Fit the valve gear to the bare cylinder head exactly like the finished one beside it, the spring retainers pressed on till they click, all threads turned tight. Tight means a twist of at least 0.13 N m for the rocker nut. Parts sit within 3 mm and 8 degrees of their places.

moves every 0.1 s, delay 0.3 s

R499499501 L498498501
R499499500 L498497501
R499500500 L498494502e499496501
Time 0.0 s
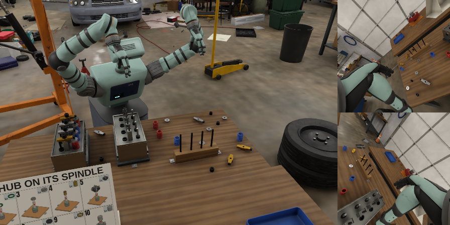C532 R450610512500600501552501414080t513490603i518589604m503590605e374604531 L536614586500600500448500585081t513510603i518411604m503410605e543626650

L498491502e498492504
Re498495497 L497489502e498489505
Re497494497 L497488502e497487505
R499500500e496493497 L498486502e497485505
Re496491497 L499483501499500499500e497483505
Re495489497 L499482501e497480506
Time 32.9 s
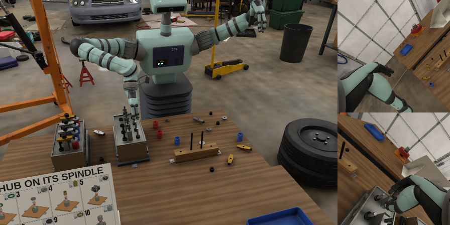C532 R465655490500600500512500401018t513524605i520555605m505555605e397595547 L597574548500600500475500597081t513510603i518411604m503410605e618577621

R552506492499490499500
R552506492499489499500
R551507493499490500500
R549506493499490500500
R542505494499491499500
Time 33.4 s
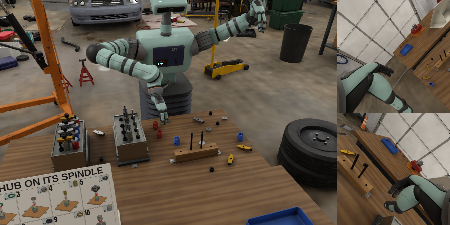C532 R495659486500600500531500405018t513524605i520555605m505555605e419598535 L597573548500600500475500597081t513510603i518411604m503410605e618577621

R534504495499493499500
R523502496499495499500
R513501498
R505500499500499499500
R500499500
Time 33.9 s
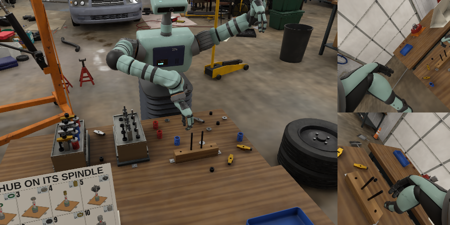C532 R520663482499600500547501412018t513524605i520555605m505555605e441604531 L598574548500600500475500597081t513510603i518411604m503410605e618577621

hold
hold
hold
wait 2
R498498500
hold
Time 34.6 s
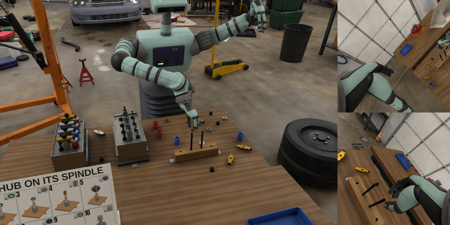C532 R524663481500600500549500413018t513524605i520555605m505555605e444606531 L598574548500600500475500597081t513510603i518411604m503410605e618577621

hold
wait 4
R499505501
R500511501
R500514500
R500513500t500503500i500498500m500497500
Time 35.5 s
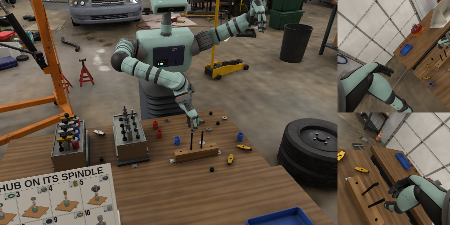C532 R524664480500600500549500413018t513524605i520555605m505555605e444606531 L598574548500600500475500597081t513510603i518411604m503410605e618577621

R500510501t500505500i500496500m500495500
R499507501t500505500i500496500
R499503501t500505500i500495500m500495500
R499500501t500505500i500495500m500495500
Rt500505500i500495500m500495500
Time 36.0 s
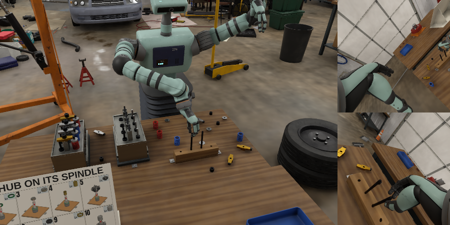C532 R524671480500600500549500413012t513527605i520552605m505552605e446610530 L598574548500600500475500597081t513510603i518411604m503410605e618577621

Rt500505500i500495500m500495500
Ri500495500m500495500
Rt500503499i499499499m500499499
R498497501t500507497i499498498m500498498
R498489501i499499499
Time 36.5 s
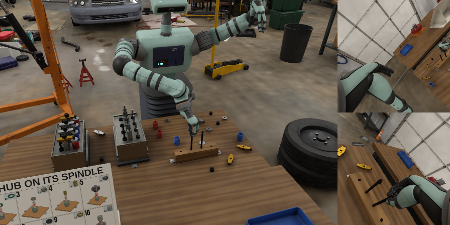C532 R524672480500600500549500413001t513533605i521546606m505545606e446611530 L598574548500600500475500597081t513510603i518411604m503410605e618577621

R499478501t500507498i499496499m500497499
R498466502m500496499
R496460502
R488464505500502500500
R477472508500503500500
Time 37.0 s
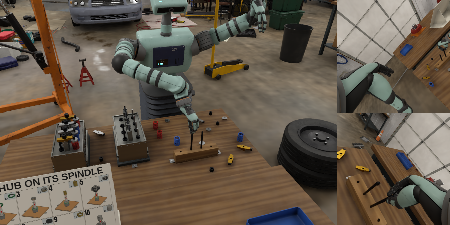C532 R524666480500600500549500413000t513534604i520546606m505545605e445608530 L598574548500600500475500597081t513510603i518411604m503410605e618577621

R464476512500505500500
R455477515500506500500
R452478516500507500500
R452477516501507500500
R452477516501507501500
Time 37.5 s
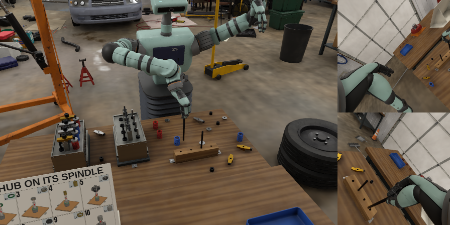C532 R513649484501600499544499410000t513534605i520546606m505543605e435596533 L598574548500600500475500597081t513510603i518411604m503410605e618577621

R452478516501507501500
R452478516501507501500
R452477516501507500500
R452477516501507500500
R452478516500507501500
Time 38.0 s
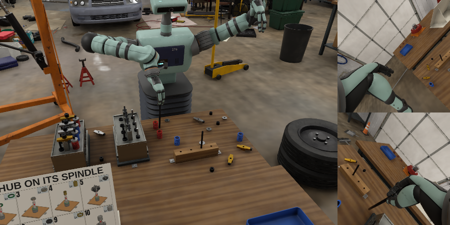C532 R487638493501600499532499405000t513534605i520546606m505543605e411587542 L597574548500600500475500597081t513510603i518411604m503410605e618577621

R452479516500507501500
R452481516501507501500
R453486516501507501500
R456493515501507500500
R465503512501505500500
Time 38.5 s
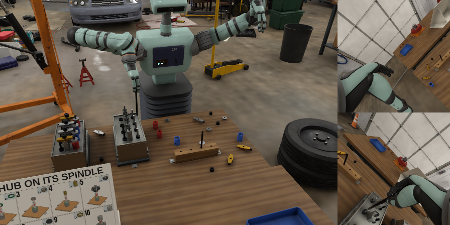C532 R461626501501600499519499402000t513534605i520546606m505543605e391584558 L597573548500600500475500597081t513510603i518411604m503410605e618577621

R476511508500503501500
R487513504500502501500
R496511502
R500506501
hold
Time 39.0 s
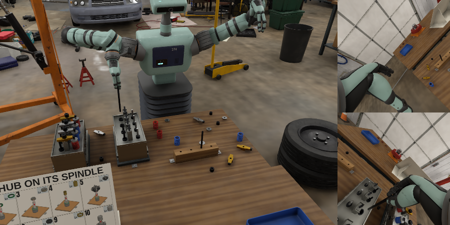C532 R442627507501600499510499401000t513534605i520546606m505543605e378588573 L597573548500600500475500597081t513510603i518411604m503410605e618577621

hold
hold
hold
hold
R501498501
